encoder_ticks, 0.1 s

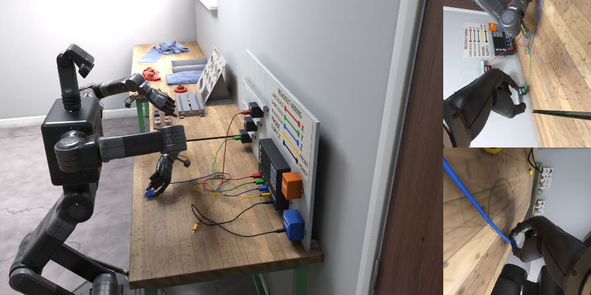R joints 95 -1 -118 91 124 -114 147, 249 -65 27, -76 -19 -62, 24 -97 0, 1, tips 10 35 123, 31 58 125, 7 44 64, -10 41 57, -21 41 52. L joints 133 104 -114 139 -96 52 135, 374 329 192, 67 24 -70, -34 94 0, 20, tips 15 -22 124, 15 -71 125, 7 -44 74, -10 -41 66, -21 -39 60. Torso joints 296. Base. Camera 317 -1501 908, 14 89 -44, 99 -17 -3
3129,2033,702,3083,3462,751,3722,1,10,35,123,31,58,125,7,44,64,-10,41,57,-21,41,52,3560,3228,749,3635,952,2644,3585,20,15,-22,124,15,-71,125,7,-44,74,-10,-41,66,-21,-39,60,296,0,0,2048

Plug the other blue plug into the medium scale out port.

3190,1997,698,3079,3485,733,3672,0,21,56,116,20,36,114,7,44,63,-10,41,57,-21,41,52,3563,3229,755,3634,959,2650,3583,20,15,-22,124,15,-71,125,7,-43,74,-10,-41,66,-22,-40,59,293,0,0,2048
